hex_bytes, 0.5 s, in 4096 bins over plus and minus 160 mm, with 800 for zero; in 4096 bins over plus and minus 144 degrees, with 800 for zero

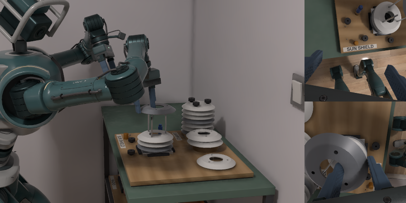R -20 399 1453, 12 99 4, -90 13 -41, 42. L -145 343 1670, 34 92 -21, -15 -17 -97, 110. Base. Camera 582, 0 25 97, 100 0 0

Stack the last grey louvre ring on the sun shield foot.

63B7BA87D805813893C00800800800800800800000800800800
